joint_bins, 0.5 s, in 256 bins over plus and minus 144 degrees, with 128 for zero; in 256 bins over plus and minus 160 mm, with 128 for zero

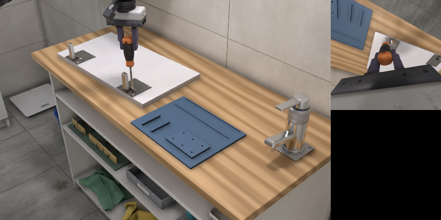R joints -65 110 93 83 69 90 -72, 770 216 202, 0 0 -100, -82 57 0, 31. Torso joints 609. Camera 481 -944 778, 27 78 -57, 94 -35 -4

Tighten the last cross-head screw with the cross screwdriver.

128 127 128 129 129 128 95 50 127
